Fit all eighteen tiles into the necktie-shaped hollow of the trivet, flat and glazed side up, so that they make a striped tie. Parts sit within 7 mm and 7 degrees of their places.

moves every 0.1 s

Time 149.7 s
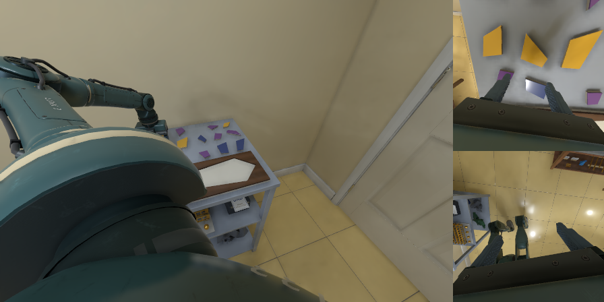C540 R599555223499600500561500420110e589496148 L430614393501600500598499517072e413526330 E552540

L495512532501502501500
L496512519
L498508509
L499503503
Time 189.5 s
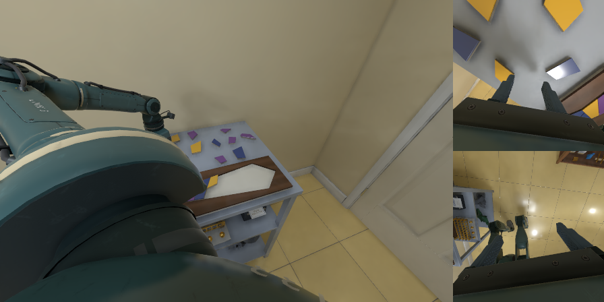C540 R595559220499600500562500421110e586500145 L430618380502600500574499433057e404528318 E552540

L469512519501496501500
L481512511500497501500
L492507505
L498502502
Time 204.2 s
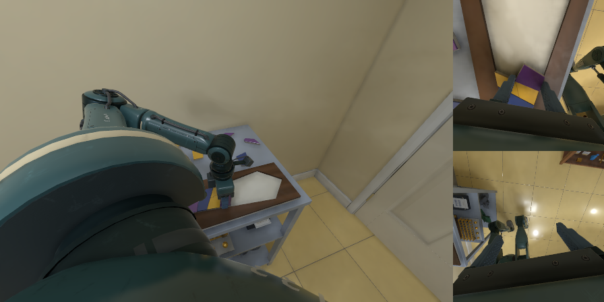C540 R597556221499600500562500422110e589497146 L498620327501600500519500402053e426546341 E552540

hold
hold
L500499500500500500510
L500499500500500500508
L500500500
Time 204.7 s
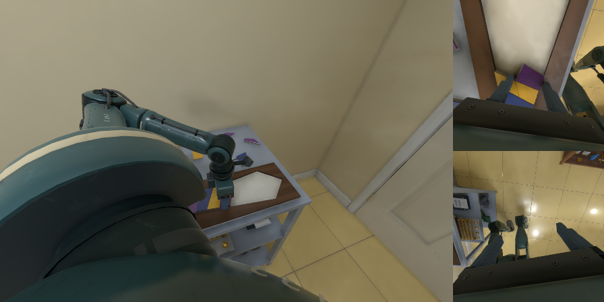C540 R597556221499600500562500422110e589497146 L498620327501600500519500402060e426546340 E552540

hold
hold
hold
L500495500
L500490501500499500500
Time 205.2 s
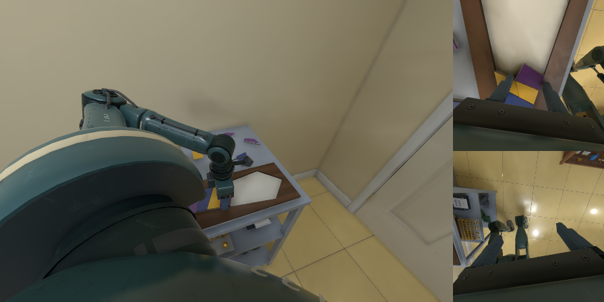C540 R597556221499600500562500422110e589497146 L498620327501600500519500402061e426546340 E552540

L498487506500496500500
L494488513500491500495
L488491527500484500500
L484495540500477500500
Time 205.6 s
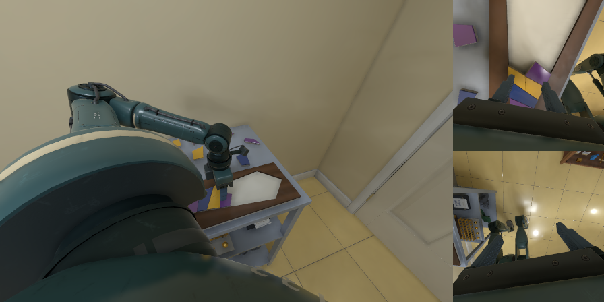C540 R597556221499600500562500422110e589497146 L496615331501600500529500404056e422541338 E552540

L480498549500470500500
L477500555500466501500e491492492
L476500558500465501500e494498495
L476500558501465500500e496500497
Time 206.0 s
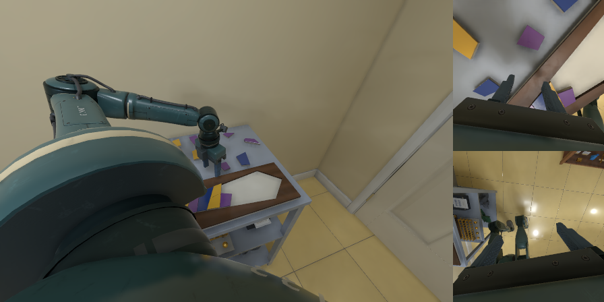C540 R597556221499600500562500422110e589497146 L487614354500600500569500428056e417536334 E552540

L475500558501465500500
L476500558501465500500
L476500558501465500500
L476500558500465500500
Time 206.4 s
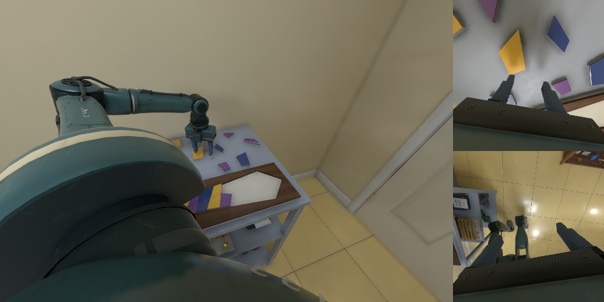C540 R597556221499600500562500422110e589497146 L476614380501600500597499474056e419539336 E552540

L476500558500465500500
L477501557501465501500
L480505552501468501500
L483510544501474500500
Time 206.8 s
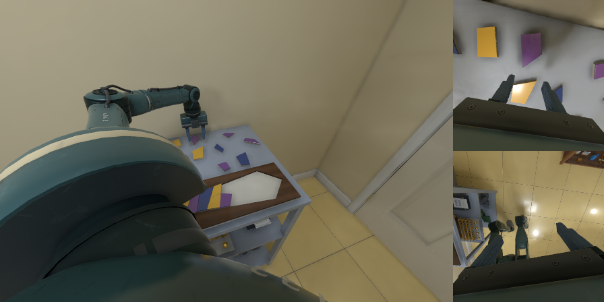C540 R597556221499600500562500422110e589497146 L465614406501600500596499528056e429547343 E552540

L488513531501482501500
L493513519501489501500
L497508509501495500500
L500502503
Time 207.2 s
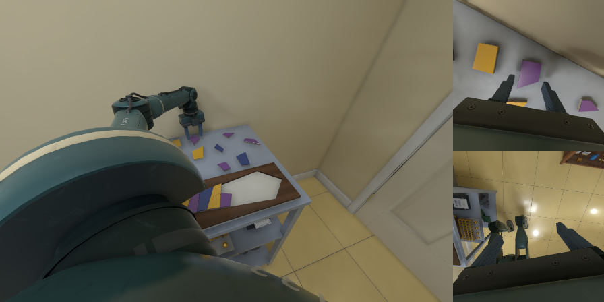C540 R597556221499600500562500422110e589497146 L460619418501600500586499551056e438552346 E552540

hold
hold
hold
hold
hold
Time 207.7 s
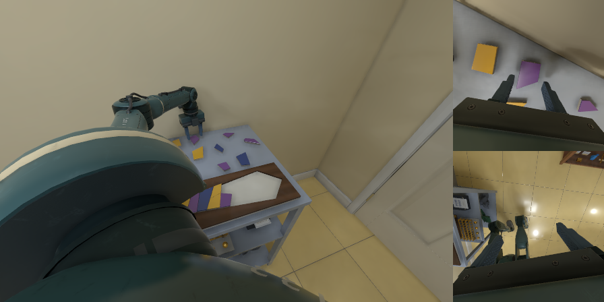C540 R597556221499600500562500422110e589497146 L460619418501600501586499551056e438552347 E552540

L500506500
L500511500
L501511500
L501508500
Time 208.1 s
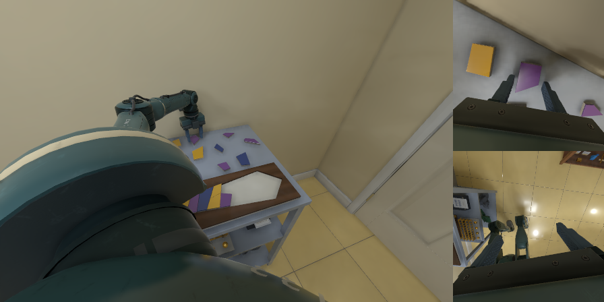C540 R597556221499600500562500422110e589497146 L461623418501600500586499551056e439554347 E552540

L500505500
hold
hold
L500500500500500501476
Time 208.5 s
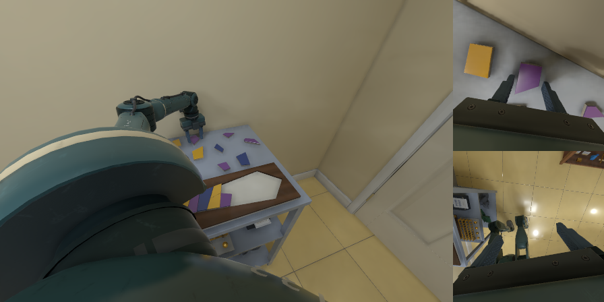C540 R597556221499600500562500422110e589497146 L461624418501600501586499551056e440554347 E552540

hold
hold
hold
hold
hold
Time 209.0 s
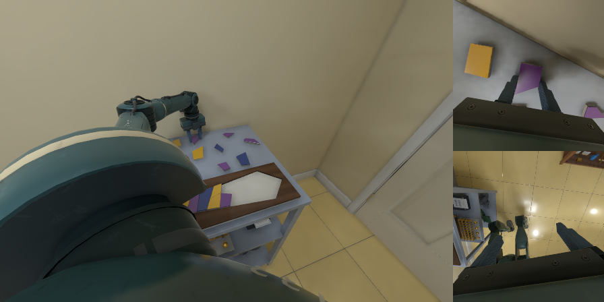C540 R597556221499600500562500422110e589497146 L461624418500600501586500551043e440554347 E552540

L500494500
L500488500500501500500
L502481497500505500500
L505478493500510500500
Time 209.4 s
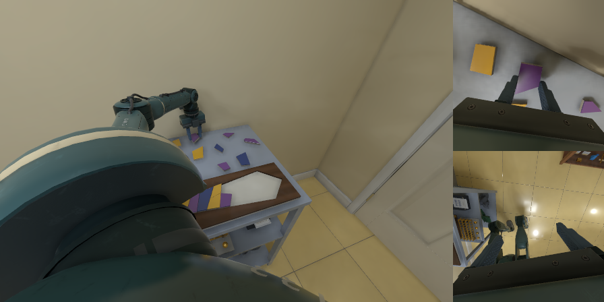C540 R597556221499600500562500422110e589497146 L461619417500600501588500548043e438552346 E552540

L508483486500520500500
L512491479499530500500
L515497474499538500500
L517499471499543499500
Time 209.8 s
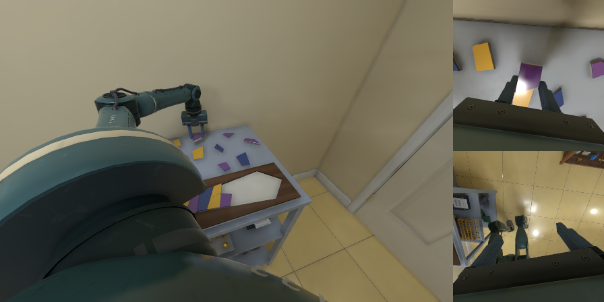C540 R597556221499600500562500422110e589497146 L465615410500600501599500515043e430548343 E552540

L517500470499545499500
L517500470499545500500
L517500470500545500500
L517500470500545500500
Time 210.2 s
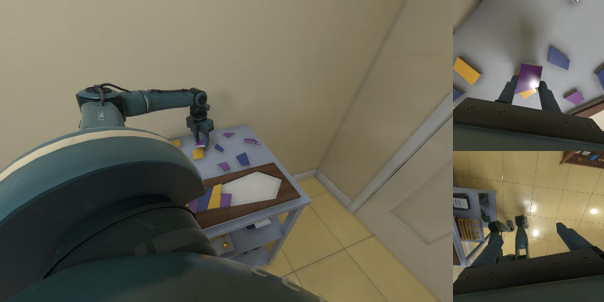C540 R597556221499600500562500422110e589497146 L473615397500600500586500448043e425543340 E552540

L517499470499545500500
L517500470499544500500
L517500470500545500500
L517500470500545500500
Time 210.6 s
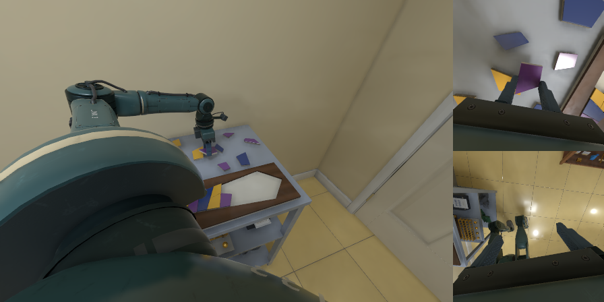C540 R597556221499600500562500422110e589497146 L481615382500600501524500403043e422541338 E552540

L517499470499544500500
L517500470499544500500
L517500470500545500500
L518500470500545500500
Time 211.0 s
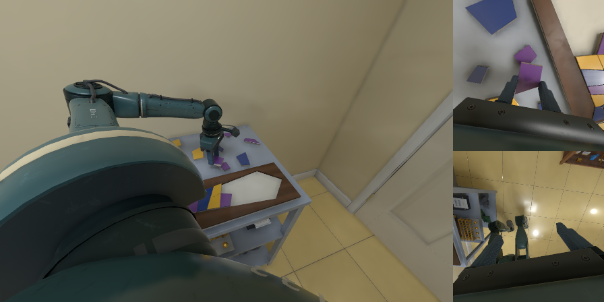C540 R597556221499600500562500422110e589497146 L489615368500600501456501410043e422541338 E552540

L518500470499545500500
L517500470499545500500
L517500470499545500500
L517500471500544500500
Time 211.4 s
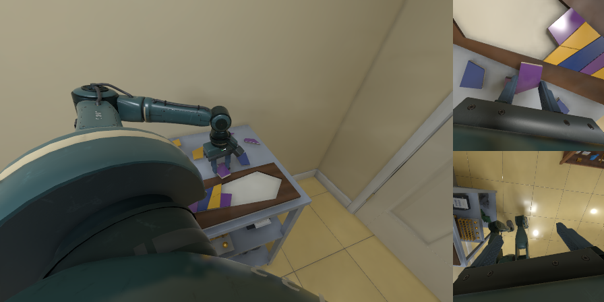C540 R597556221499600500562500422110e589497146 L496615355500600500409500459043e424543340 E552540

L516502473500540500500
L513505477499534500500
L509507484499524499500e507505505
L505507490500514499500e505501503
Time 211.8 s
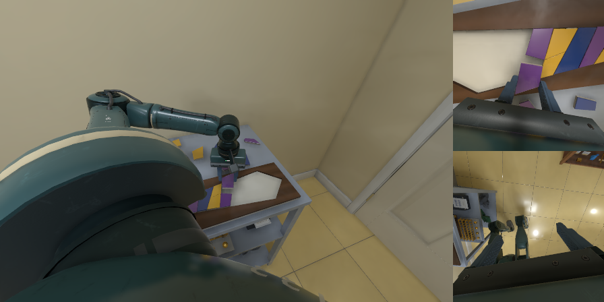C540 R597556221499600500562500422110e589497146 L502617345500600500400500509043e428547342 E552540

L503503496500506500500
L501501498500502500500
L500500500
hold
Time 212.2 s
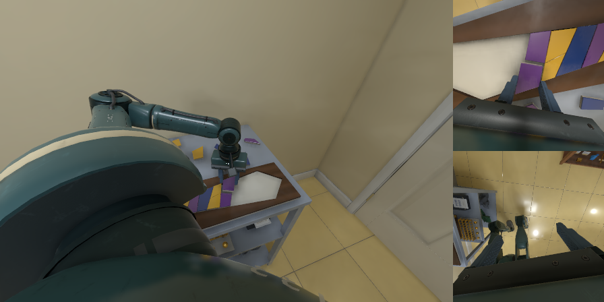C540 R597556221499600500562500422110e589497146 L503617343501600500401501515043e429547342 E552540

hold
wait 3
L499501499
L499503499
L500504500
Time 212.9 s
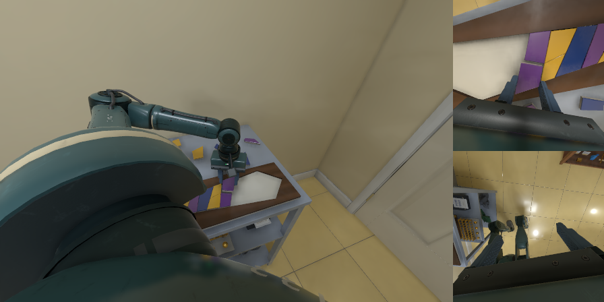C540 R597556221499600500562500422110e589497146 L503618343501600500401501515043e429547342 E552540

L500504500
L500504500
L499504500
L497502499
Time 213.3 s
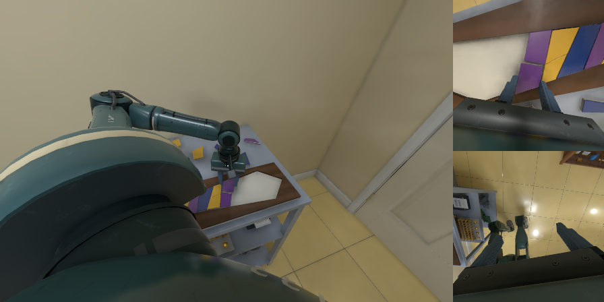C540 R597556221499600500562500422110e589497146 L502620343501600500401501515043e429548342 E552540

L496501499
hold
L499500500
hold
hold
